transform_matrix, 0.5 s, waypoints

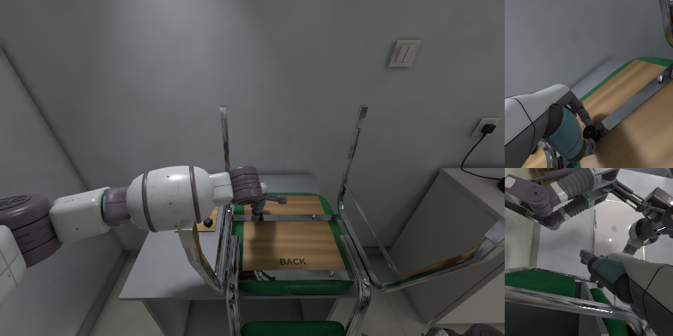R 441 -319 696, 62 69 -37, -61 72 33, 0, tips 83 118 98, 33 101 130, 7 105 137. L 741 -18 837, 0 0 -100, -99 14 0, 10, tips 17 -37 152, 27 -81 154, 9 -55 87. Base. Head 0 35. Camera 226 0 1401, 81 0 -58, 0 -100 0
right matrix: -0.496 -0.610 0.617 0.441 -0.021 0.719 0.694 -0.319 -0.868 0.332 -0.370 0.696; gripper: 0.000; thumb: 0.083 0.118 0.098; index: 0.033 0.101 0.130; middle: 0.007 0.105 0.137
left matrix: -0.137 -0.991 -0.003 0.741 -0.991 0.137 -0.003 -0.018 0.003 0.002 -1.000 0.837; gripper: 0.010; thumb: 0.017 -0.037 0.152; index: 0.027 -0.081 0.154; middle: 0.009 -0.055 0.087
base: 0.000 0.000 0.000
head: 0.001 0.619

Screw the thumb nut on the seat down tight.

right thumb: 0.084 0.118 0.099
left matrix: -0.137 -0.991 -0.004 0.741 -0.991 0.137 -0.002 -0.017 0.003 0.003 -1.000 0.837; gripper: 0.000; thumb: 0.014 -0.059 0.149; index: 0.033 -0.060 0.150
